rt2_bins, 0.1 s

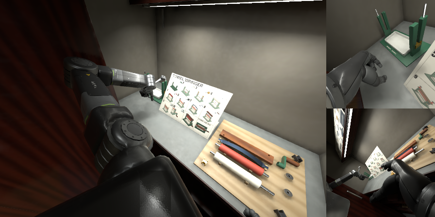R 197 -21 182, -28 96 6, 96 27 3, 96, tips 15 -12 123, 21 106 124, 4 106 125, -13 107 122, -28 104 102. L 242 710 111, 18 4 -98, 13 -99 -1, 17, tips 15 -25 124, 15 -70 125, 7 -43 74, -10 -40 66, -22 -39 60. Base. Head 63 41. Camera 25 78 588, 34 67 -66, 89 -45 0

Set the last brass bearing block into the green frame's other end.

0 128 128 128 128 128 128 0 128 128 128 128 128 128 128 128 128 128 128 128 128 128 128 116 121 124 122 142 121 211 128 128 128 128 128 128 128 128 128 128 128 128 128 128 128 128 128 128 128 128
